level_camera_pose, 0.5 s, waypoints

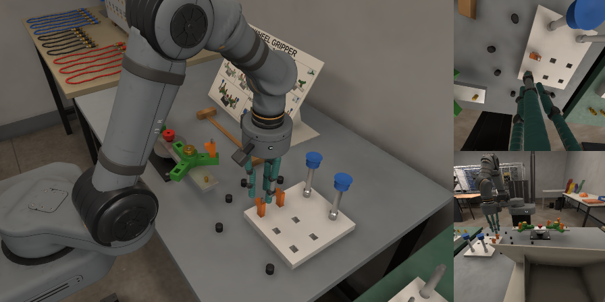R 80 576 568, 1 100 0, 100 -1 6, 32. Base. Camera 1523, 0 63 78, 100 0 0
R520644392501600500600499506032 B500500500

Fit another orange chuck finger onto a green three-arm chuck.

R520655391
